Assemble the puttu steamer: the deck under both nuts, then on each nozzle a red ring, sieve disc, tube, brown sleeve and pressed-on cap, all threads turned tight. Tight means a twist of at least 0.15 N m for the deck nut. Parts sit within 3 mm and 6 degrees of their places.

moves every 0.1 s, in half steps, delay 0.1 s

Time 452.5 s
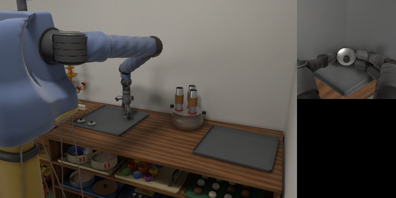C519 R461703741500600500474500597049t500462662i515534661m485534661e505561658

Rt500502499i500495499m500495499
Rt500500502i500499499m500499499
Rt500503502i500497499m500497499
Rt500508499i500496498m500496498
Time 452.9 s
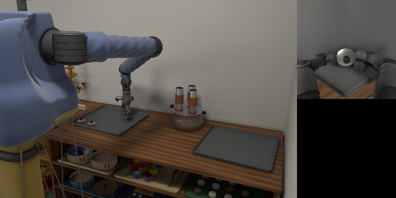C519 R461703741500600500474500597048t500461662i515531660m485532660e505561658

Rt500509497i500495498m500495498
Rt500509496i500493498m500494498
Rt500508496
hold
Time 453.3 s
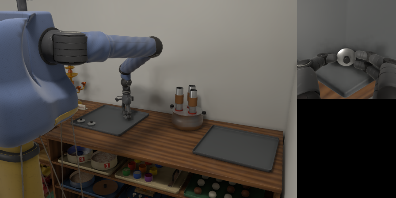C519 R461703741500600500474500597045t500464661i515532660m485531660e505561658

Rt500509496i500491497m500492497
R499492498t500514494i500487495m500488496
R499484498t500516494i500486495m500487496
R499466498m500487495
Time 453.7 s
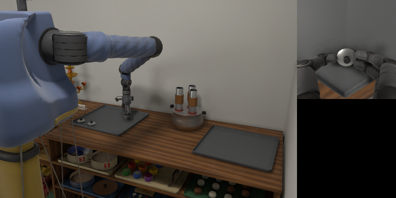C519 R461703741500600500474500597045t500465660i515532660m485531660e505561658

R499450498e504472502
R505426496e510450497
R516406491499498498500
R534390485
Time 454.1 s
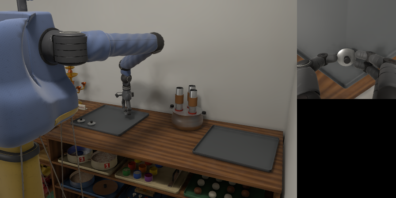C519 R463688740500600500474500596044t500465660i515532660m485531660e509550656

R549386479
R564390473498498501500e547430453
R576398469498496501500
R587408466498494501500
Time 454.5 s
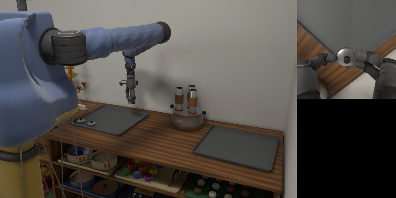C519 R474668736500600501472499596044t500465660i515532660m485531660e520535645

R593418464497494500500
R599428460499494498500e544454441
R602432460499494498500e541456440
R606438459499492498500e540466439
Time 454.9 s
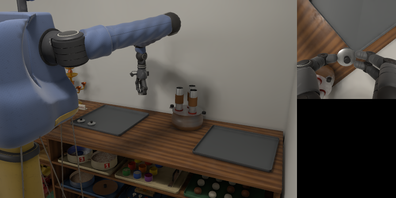C519 R495651729500600501468499595044t500465660i515532660m485531660e530524631

R610446457497492500500e537472438
R610448457498492501500e532470439
R610448457499492498500
R610448457499492498500
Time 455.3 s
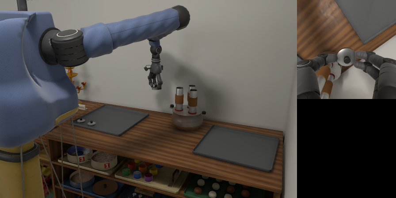C519 R519640720499600500462499593044t500465660i515532660m485531660e538517616

R609448455499492498500
R611452456499494498500e519480451
R611454456499494498500e515480457
R613458455499492498500e513484461
